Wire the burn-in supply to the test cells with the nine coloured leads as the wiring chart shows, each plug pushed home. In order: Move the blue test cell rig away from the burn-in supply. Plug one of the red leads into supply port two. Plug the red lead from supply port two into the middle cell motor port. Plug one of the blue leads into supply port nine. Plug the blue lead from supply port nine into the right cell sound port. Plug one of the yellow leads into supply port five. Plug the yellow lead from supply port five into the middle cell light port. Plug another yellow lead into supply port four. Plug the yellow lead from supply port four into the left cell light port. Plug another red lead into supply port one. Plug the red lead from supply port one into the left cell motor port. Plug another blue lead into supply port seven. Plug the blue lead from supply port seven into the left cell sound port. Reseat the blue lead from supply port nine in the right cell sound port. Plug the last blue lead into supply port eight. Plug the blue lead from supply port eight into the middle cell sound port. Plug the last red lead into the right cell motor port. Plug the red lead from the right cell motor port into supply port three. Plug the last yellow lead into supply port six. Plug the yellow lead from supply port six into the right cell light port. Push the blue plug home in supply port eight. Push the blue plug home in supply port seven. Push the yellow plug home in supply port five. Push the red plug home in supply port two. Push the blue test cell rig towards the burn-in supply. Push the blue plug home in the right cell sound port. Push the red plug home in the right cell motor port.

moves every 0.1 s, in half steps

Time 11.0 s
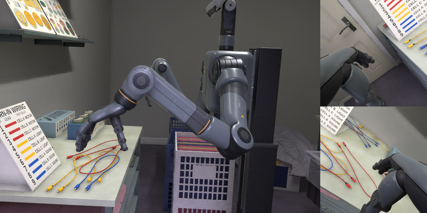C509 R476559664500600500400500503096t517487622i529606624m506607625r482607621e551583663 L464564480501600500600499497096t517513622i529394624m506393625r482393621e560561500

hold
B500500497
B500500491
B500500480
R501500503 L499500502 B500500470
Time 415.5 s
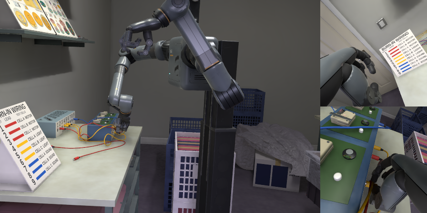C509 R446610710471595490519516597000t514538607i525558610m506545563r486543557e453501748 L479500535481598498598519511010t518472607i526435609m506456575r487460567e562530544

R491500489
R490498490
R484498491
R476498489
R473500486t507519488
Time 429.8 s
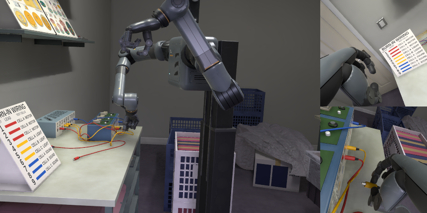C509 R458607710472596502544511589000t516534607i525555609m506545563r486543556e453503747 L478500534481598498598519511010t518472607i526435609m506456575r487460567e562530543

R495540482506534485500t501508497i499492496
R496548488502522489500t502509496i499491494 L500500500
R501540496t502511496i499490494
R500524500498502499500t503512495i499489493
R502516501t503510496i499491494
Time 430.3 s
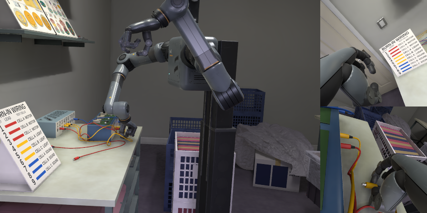C509 R458617707482598510560503580000t514535607i525555609m506545563r486543556e452512742 L478500534481598498598519511010t518472607i526435609m506456575r487460567e562530544

R500512500t502505498i499494496
R500508500t501502499i500498499
Rt500499500i500501500
Rt500498500 L499500502
Rt500498500i500502500
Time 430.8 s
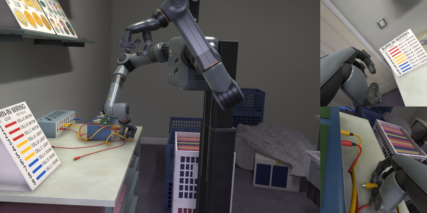C509 R458618707481598509560504580001t514533607i525556609m506545563r486543556e452513742 L478500534481598498598519511010t518472607i526435609m506456575r487460567e562530544

Rt500497500i500503500
Rt501494501i501508500m500500502r500499502
Rt502493501i501509500m500500506r500499505
Rt502496501i501506500r500499505 L503500499
Rt502499500m500500506r500499505
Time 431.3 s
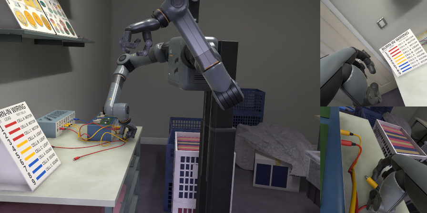C509 R458619707481598509560504580012t516527607i526565609m506545568r487542560e452513742 L478500534481598498598519511010t518472607i526435609m506456575r487460567e562530544

R500498500m500500505r500499505
R501486498502498501500m500499505r500499505
R504474498502498504500m500499504
R516476494503492509500e491484492
R524484493504488515500 L500498500
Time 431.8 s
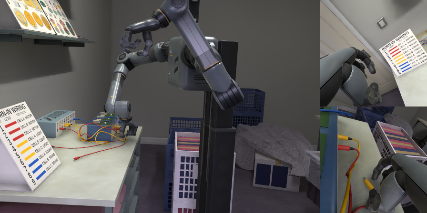C509 R459614707478597510557505582011t517527607i526565609m506544574r487541566e452511741 L478500534481598498598519511010t518472607i526435609m506456575r487460567e562530544

R524490493504488515500
R517494492502492511500
R509496497 L499500502
R503498499502500501500
hold
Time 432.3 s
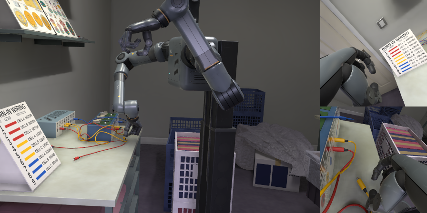C509 R463613705469595510551507585011t517527607i526565609m506544575r487541566e450511739 L478500534481598498598519511010t518472607i526435609m506456575r487460567e562530543

hold
hold
R501472498t500497500i500503500
R499442494500498500500t500493500i501507500 L500500500
R492416487500488500500
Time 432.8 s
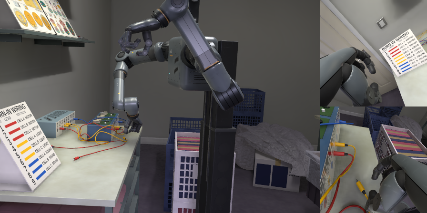C509 R463606705469595510551507586014t517525607i526568609m506544575r487541566e450508740 L478500534481598498598519511010t518472607i526435609m506456575r487460567e562530543

R484406482501478498500
R472428481503464499500
R465458481502452501500
R462476481502448501500
R459480482502448501500
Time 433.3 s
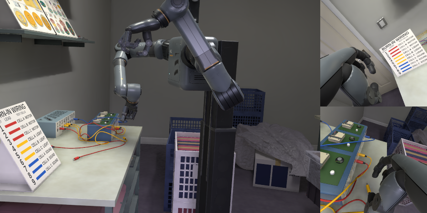C509 R455590699467594499517507598021t517521607i526572609m506544575r487541566e448495739 L478500534481598498598519511010t518472607i526435609m506456575r487460567e562530543

R460480485501448498500
R461478483501448498500
R461480483502450501500
R462482484502452501500
R472486488500464500500
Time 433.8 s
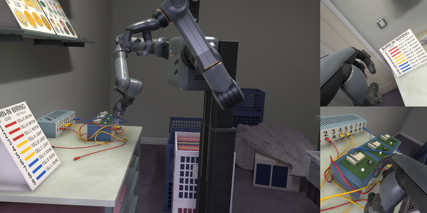C509 R445585694472595485469506595021t517521607i526572609m506544575r487541566e449485740 L478500534481598498598519511010t518472607i526435609m506456575r487460567e562530543

R481490492500476500500
R491494496500488500500
R497498501500496500500
hold
R500500500
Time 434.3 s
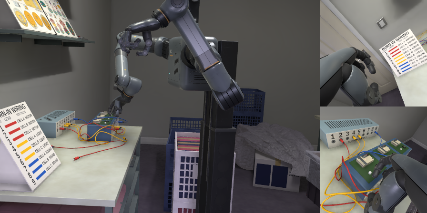C509 R442584693474595481458507591021t517521607i526572609m506544575r487541566e450482742 L478500534481598498598519511010t518472607i526435609m506456575r487460567e562530543

R497504498t500502500i500497500
R487518487500492500500t500505500i499495500
R475534476500482500500
R469544471500480500500i500497500
R470546472500482500500i500498500
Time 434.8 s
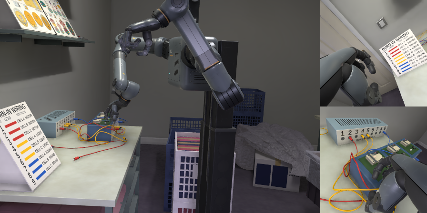C509 R438590688476595479449506586014t517525607i526567609m506544575r487541566e448485738 L478500534481598498598519511010t518472607i526435609m506456575r487460567e562530543

R481540482499488502500i500499500
R490532493499494502500i500497499m500500499r500500499
R498528499i500499500m500500501r500499500
R502526501t500501500i500501500
R502516501m500500501r500500501
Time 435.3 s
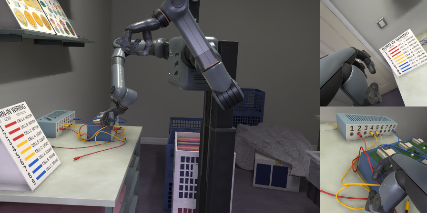C509 R435598686476594477444506583012t517526607i526564608m506543575r487540566e446491734 L479500534481598498598519511010t518472607i526435609m506456575r487460567e562530543

Rt500504500i500497501
Rt500505500
hold
Rt500503500i499496500
Ri499495500
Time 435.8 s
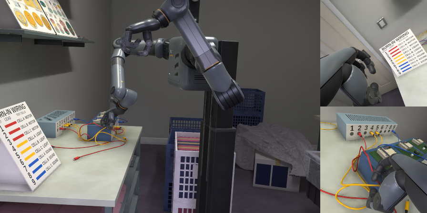C509 R435599686476595479444505583005t517531607i525561609m506544575r487540566e446491733 L478500534481598498598519511010t518472607i526435609m506456575r487460567e562530544

R502512501496500499500t500501500
Rt500502500i500495500
Rt500503500i500495500
Rt500504500i500495500
Rt500504500i500495500
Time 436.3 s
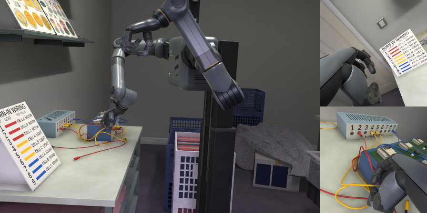C509 R435599686477595479444505583000t517534608i525553609m506544575r487540566e446491733 L479500534481598498598519511010t518472607i526435609m506456575r487460567e562530544

Rt500504500i500495499
Rt500504500i500495499
Rt500505500
Rt500500499i500499499
Rt501503498i500496497m500500499r500500499
Rt501506497i500494496m500500497r500500497
hold
Rm500500497r500500497
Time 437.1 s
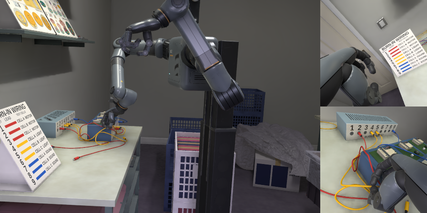C509 R435599686477595479444505583000t517536608i524551609m506544573r487540564e446491734 L478500534481598498598519511010t518472607i526435609m506456575r487460567e562530543

Rt501506497m500500497r500500497
Rm500500497
Rm500500497r500500497
R504502498m500500497
R504486498m500500497r500500497
R500468500m500500497r500500497e504476508
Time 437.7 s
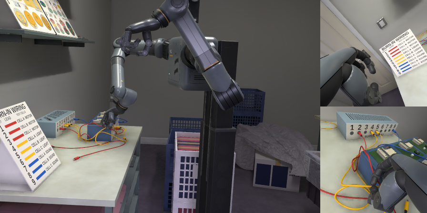C509 R435598686477595477444506583000t517536608i524551610m506544568r487541561e446490734 L478500534481598498598519511010t518472607i526435609m506456575r487460567e562530543

R497458508497506501500m500500497r500501497e507464515
R494458520498510499500t501504498i500496497m500501498 L503500499
R489458534500516500500m500501501r500501500 L502500501
R487462537500518500500m500500502r500500502
R486468534500516500500i500496498m500500503
